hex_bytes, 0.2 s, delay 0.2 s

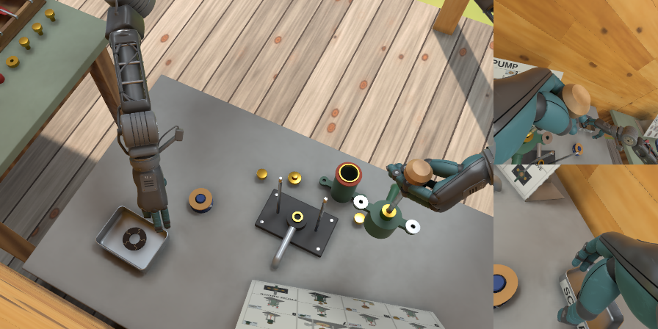R -232 1090 420, -7 100 -4, 17 -2 -99, 70, tips 15 5 124, 24 89 125, 7 89 125, -10 40 66. L 225 740 349, -81 32 49, 45 -19 87, 0, tips 15 -54 119, 23 -48 123, 5 -36 118, -10 -44 56. Base. Camera 1174, -2 90 44, 100 3 0

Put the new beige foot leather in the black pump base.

98F73E83680C7E28B0453800800800800800800800800800800800800800800800800800800FFF800800800800800800800800800800800800800800800
